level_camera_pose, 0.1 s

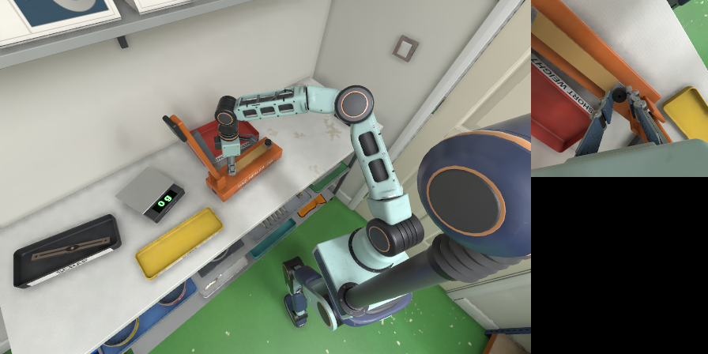R -86 767 568, -1 100 1, 22 1 -97, 28. Base. Camera 873, 5 82 57, 100 -6 0
R479692392499600501522501403028 B500500500

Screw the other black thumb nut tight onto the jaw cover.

R479692392499600500479500402018
